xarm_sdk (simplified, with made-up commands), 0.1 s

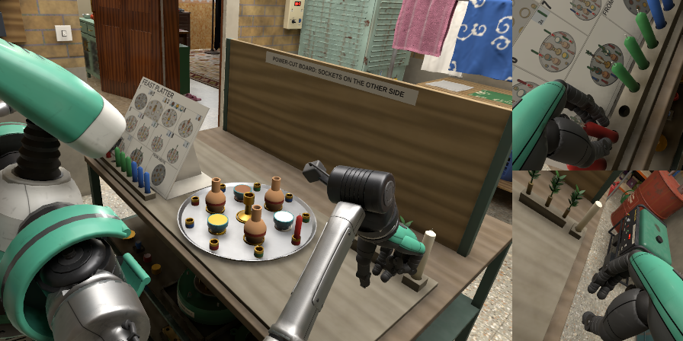R 448 -460 207, -1 0 -100, 99 -12 -1, 23, tips 15 28 124, 24 66 125, 6 66 125, -10 40 66, -22 39 59. L 406 552 68, 0 1 -100, -79 61 1, 13, tips 15 -32 125, 24 -60 126, 6 -62 126, -10 -40 66, -21 -39 60. Base. Camera -29 -672 620, 61 65 -45, 75 -65 7
right.set_servo_cartesian([448.0, -459.7, 207.2, -179.7, 0.2, 83.0])
right.set_gripper_position(206)
right.move_thumb(15.2, 27.7, 124.0)
right.move_index(23.9, 65.8, 125.2)
right.move_middle(6.5, 66.2, 125.1)
right.move_ring(-9.7, 40.1, 65.8)
right.move_little(-21.6, 39.1, 59.0)
left.set_servo_cartesian([406.1, 552.3, 67.8, 179.7, 0.3, -127.9])
left.set_gripper_position(119)
left.move_thumb(15.1, -32.4, 124.8)
left.move_index(23.8, -59.8, 126.0)
left.move_middle(6.0, -61.9, 125.5)
left.move_ring(-9.7, -40.4, 66.0)
left.move_little(-21.1, -38.8, 59.7)
base.move(0.0, 0.0, 0.0)

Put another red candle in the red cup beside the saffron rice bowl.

right.set_servo_cartesian([448.0, -459.9, 207.2, -179.7, 0.2, 83.0])
right.set_gripper_position(203)
right.move_thumb(15.4, 27.6, 124.0)
right.move_index(23.4, 65.9, 125.2)
right.move_middle(6.5, 66.5, 125.1)
right.move_ring(-9.7, 40.2, 65.6)
right.move_little(-21.3, 39.1, 58.6)
left.set_servo_cartesian([405.8, 551.6, 63.7, 179.7, 0.3, -127.9])
left.set_gripper_position(0)
left.move_thumb(15.1, -37.9, 124.8)
left.move_index(23.8, -52.8, 126.0)
left.move_middle(6.0, -56.9, 125.5)
left.move_ring(-9.7, -40.5, 66.0)
left.move_little(-20.9, -38.7, 59.8)
base.move(0.0, -0.1, 0.0)
